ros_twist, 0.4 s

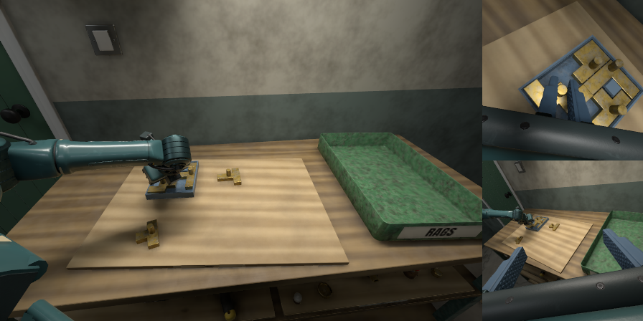R 447 -310 410, 43 85 -30, 89 -46 -4, 110. L 476 457 64, 27 63 -73, 92 -39 0, 14. Base. Head 23 35. Camera 111 35 468, 76 33 -57, 39 -92 0

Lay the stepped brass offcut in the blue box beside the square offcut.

right_twist: {linear: {x: 0.000, y: 0.000, z: 0.000}, angular: {x: 0.00, y: 0.00, z: 0.00}}
right_gripper: {position: 0.110}
left_twist: {linear: {x: -0.002, y: 0.000, z: -0.021}, angular: {x: 0.00, y: 0.00, z: 0.00}}
left_gripper: {position: 0.000}
cmd_vel: {linear: {x: 0.000, y: 0.000}, angular: {z: 0.000}}
head: {pan: 0.00, tilt: 0.00}
